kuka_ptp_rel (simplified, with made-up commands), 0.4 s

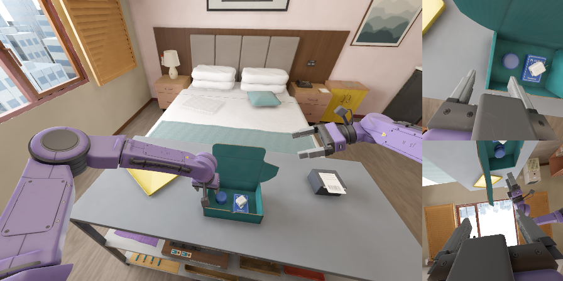R joints 122 37 31 62 45 -93 102, 616 -215 1173, 1 89 -45, -100 -2 -5, 94. L joints 109 31 57 107 -77 -70 98, 512 100 965, 26 0 -96, 1 -100 0, 69. Torso joints 824. Base. Camera 134 15 1550, 76 14 -64, 18 -98 0

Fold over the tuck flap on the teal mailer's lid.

R: PTP_REL {A1 -0.17, A2 0.19, A3 0.26, A4 0.04, A5 -0.41, A6 -0.58, A7 0.86}
